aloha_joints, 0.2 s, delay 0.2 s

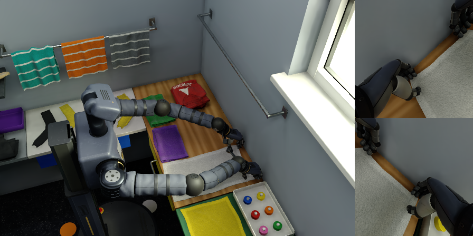R joints 86 16 -114 47 85 -34 31, 758 -139 818, 2 1 -100, 98 20 2, 32, tips 15 24 125, 21 70 125, 4 70 125, -12 71 122, -28 73 109. L joints 71 8 -76 43 48 -51 37, 753 64 818, 2 0 -100, -99 12 -2, 31, tips 15 -25 124, 21 -70 125, 4 -70 125, -12 -71 121, -28 -73 109. Torso joints 650. Base. Camera 119 -1082 2397, 18 67 -73, 97 -26 -1
[1.246, 0.135, -1.334, 0.759, 0.833, -0.895, 0.641, 0.32, 0.015, -0.025, 0.124, 0.021, -0.070, 0.125, 0.004, -0.070, 0.125, -0.012, -0.071, 0.121, -0.028, -0.073, 0.109, 1.493, 0.282, -1.987, 0.819, 1.481, -0.587, 0.536, 0.33, 0.015, 0.024, 0.125, 0.021, 0.070, 0.125, 0.004, 0.070, 0.125, -0.012, 0.071, 0.122, -0.028, 0.073, 0.109, 0.650, 0.000, 0.000, 0.000]

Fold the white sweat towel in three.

[1.245, 0.130, -1.334, 0.748, 0.834, -0.891, 0.636, 0.20, 0.015, -0.029, 0.124, 0.021, -0.063, 0.125, 0.004, -0.062, 0.126, -0.012, -0.064, 0.122, -0.028, -0.066, 0.109, 1.485, 0.276, -1.985, 0.807, 1.484, -0.584, 0.529, 0.21, 0.015, 0.030, 0.125, 0.021, 0.063, 0.125, 0.004, 0.065, 0.125, -0.012, 0.062, 0.122, -0.028, 0.066, 0.109, 0.650, 0.000, 0.000, 0.000]
